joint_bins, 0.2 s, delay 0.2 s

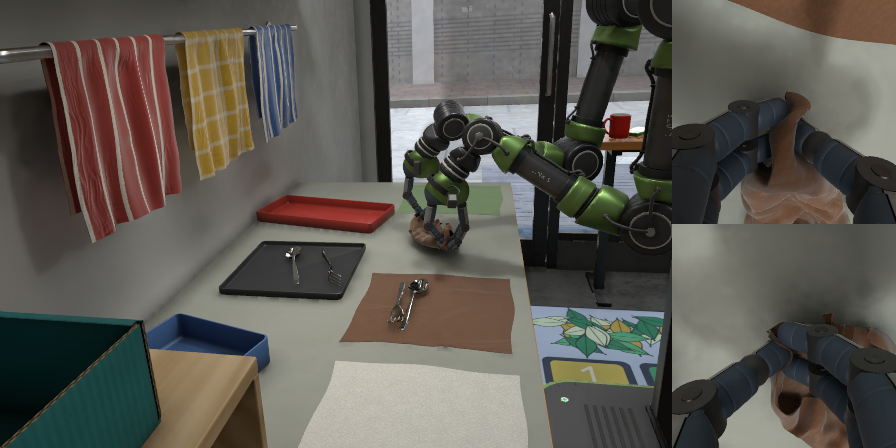R joints -24 8 110 -20 -83 -150, 528 -53 55, 1 0 -100, -99 17 -1, 0, tips 0 -5 146, 12 5 148, -12 5 147. L joints -17 -6 126 -15 -83 -160, 454 152 53, 0 -1 -100, 99 11 0, 0, tips 0 6 146, 12 -6 147, -12 -6 147. Torso joints 549. Base. Camera 381 1334 515, 24 -91 -33, -97 -24 -6

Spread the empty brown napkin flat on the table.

130 128 134 133 125 119 1 128 128 128 128 128 128 128 128 128 126 133 130 123 120 131 1 128 128 128 128 128 128 128 128 128 128 128 128 128
